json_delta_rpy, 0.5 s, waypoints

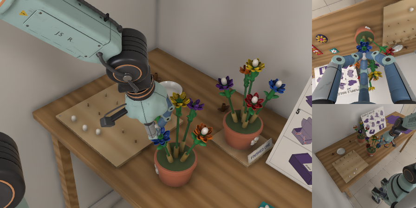R 318 -79 1036, 37 6 -93, 65 69 31, 8, tips 0 -12 146, 11 6 147, -10 6 147. Base. Camera -164 -546 1658, 55 54 -64, 71 -71 2

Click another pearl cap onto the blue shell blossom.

{"arm": {"position": {"x": 7.2, "y": 1.8, "z": -18.1}, "rotation": {"roll": -0.1, "pitch": 0.4, "yaw": -0.1}, "grip": 0.00, "thumb": {"thumb_x": 0.0, "thumb_y": 5.8, "thumb_z": -2.9}, "index": {"index_x": -7.6, "index_y": -4.5, "index_z": -4.3}, "middle": {"middle_x": 7.5, "middle_y": -4.5, "middle_z": -4.5}}, "base": {"forward": 0.2, "left": 0.3, "turn_left": 0.0}}
